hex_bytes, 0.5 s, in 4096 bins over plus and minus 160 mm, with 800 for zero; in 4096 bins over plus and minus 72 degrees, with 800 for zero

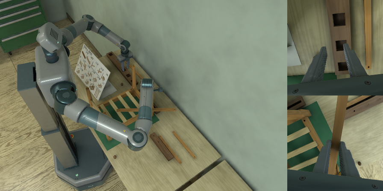R 44 1354 899, 1 100 -1, 1 -1 -100, 19. L -133 1571 1473, -2 100 -2, 81 3 59, 40. Base. Camera 2448, 1 80 60, 100 -2 0

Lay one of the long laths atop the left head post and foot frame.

47D5F34BD8008045ABFFFA12BBFA797E7805800AF8800800800
